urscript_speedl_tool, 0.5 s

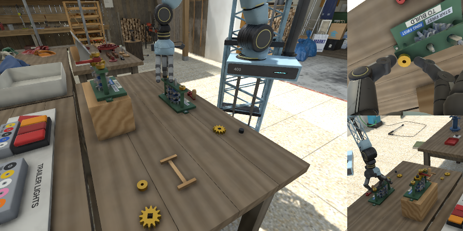R -50 301 923, 0 100 0, 1 0 -100, 38, tips 0 -31 176, 30 124 157, 0 30 178, -30 125 157. Base. Camera 436, -1 52 85, 100 2 0

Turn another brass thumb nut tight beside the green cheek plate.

speedl(in_tool([0.000, 0.000, -0.001, 0.00, 0.00, 0.08]), a=5)
rq_move(216)
set_thumb([0.000, 0.015, 0.000])
set_index([0.000, 0.000, 0.000])
set_middle([0.000, -0.018, -0.001])
set_ring([0.000, 0.000, 0.000])
set_base([0.000, 0.000, 0.000])
